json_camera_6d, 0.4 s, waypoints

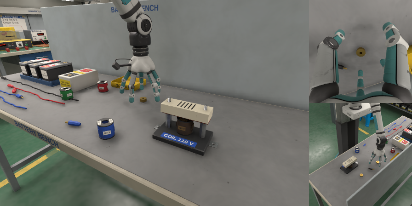R -50 -46 717, 1 91 42, 50 -37 78, 126, tips 0 -73 152, 85 -28 147, 42 57 151, -41 57 151, -86 -28 146. Base. Camera 1128, -1 -91 -42
{"arm": {"position": [-0.050, -0.046, 0.717], "rotation": [-0.865, -0.205, 0.458, 0.502, -0.370, 0.782], "gripper": 0.126, "thumb": [0.000, -0.073, 0.152], "index": [0.085, -0.028, 0.147], "middle": [0.042, 0.057, 0.151], "ring": [-0.041, 0.057, 0.151], "little": [-0.086, -0.028, 0.146]}, "base": [0.000, 0.000, 0.000]}

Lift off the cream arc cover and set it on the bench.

{"arm": {"position": [-0.050, -0.046, 0.717], "rotation": [-0.865, -0.205, 0.458, 0.502, -0.369, 0.782], "gripper": 0.158, "thumb": [0.000, -0.090, 0.147], "index": [0.112, -0.036, 0.129], "middle": [0.053, 0.073, 0.147], "ring": [-0.053, 0.073, 0.147], "little": [-0.111, -0.036, 0.131]}, "base": [0.000, 0.001, 0.000]}
